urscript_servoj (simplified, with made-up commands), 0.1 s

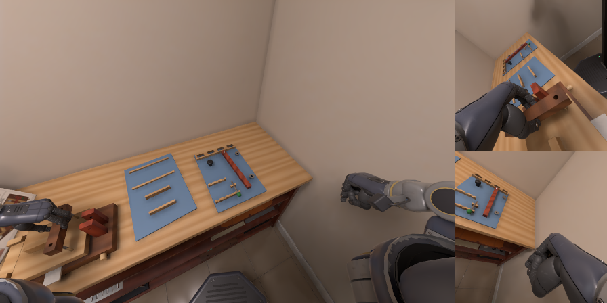R joints 106 42 -53 129 65 -105 -7, 304 -389 262, -1 0 -100, 100 1 -1, 0, tips 21 44 80, 17 48 124, 6 44 75, -10 40 66, -22 38 59. L joints 88 70 -73 51 101 -102 -105, 341 553 157, 1 -3 -100, -36 93 -4, 23, tips 15 -28 124, 24 -65 126, 6 -66 126, -10 -43 56, -22 -42 51. Torso joints 690. Base. Camera 112 -6 702, 70 -6 -72, -9 -100 0
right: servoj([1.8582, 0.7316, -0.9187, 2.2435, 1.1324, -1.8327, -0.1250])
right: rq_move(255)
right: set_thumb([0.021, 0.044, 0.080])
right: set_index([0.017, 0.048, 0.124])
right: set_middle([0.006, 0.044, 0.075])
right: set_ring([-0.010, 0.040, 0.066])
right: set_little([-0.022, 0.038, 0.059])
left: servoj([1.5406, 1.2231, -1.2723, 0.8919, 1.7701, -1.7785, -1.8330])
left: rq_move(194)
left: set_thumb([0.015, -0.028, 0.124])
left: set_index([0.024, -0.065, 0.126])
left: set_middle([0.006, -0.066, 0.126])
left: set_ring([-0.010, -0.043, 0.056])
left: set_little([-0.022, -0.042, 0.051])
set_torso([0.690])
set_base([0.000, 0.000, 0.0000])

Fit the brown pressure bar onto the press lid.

right: set_index([0.017, 0.047, 0.125])
right: set_middle([0.006, 0.044, 0.074])
right: set_ring([-0.010, 0.040, 0.067])
left: servoj([1.5421, 1.2185, -1.2702, 0.8938, 1.7694, -1.7712, -1.8282])
left: rq_move(234)
left: set_thumb([0.017, -0.046, 0.119])
left: set_index([0.023, -0.055, 0.123])
left: set_middle([0.006, -0.058, 0.123])
left: set_little([-0.021, -0.041, 0.052])
set_base([0.000, 0.000, -0.0001])
